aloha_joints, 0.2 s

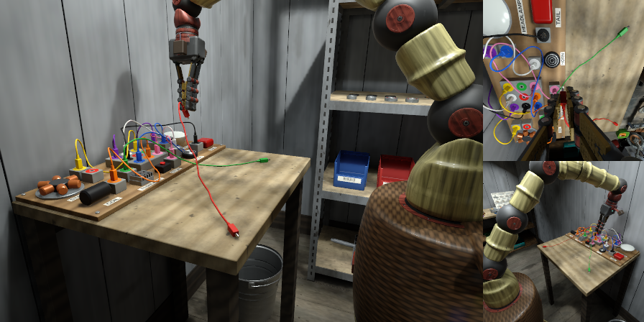R joints 9 37 -5 77 14 79 -105, 692 -40 180, -10 25 -96, -100 -4 9, 11. Torso joints 87. Base. Camera 191 737 310, 37 -87 -31, -92 -39 0
[0.159, 0.638, -0.081, 1.341, 0.241, 1.383, -1.825, 0.08, 0.087, 0.000, 0.000, 0.000]

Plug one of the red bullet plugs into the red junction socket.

[0.170, 0.763, -0.100, 1.181, 0.399, 1.457, -1.835, 0.00, 0.087, 0.000, 0.000, 0.000]
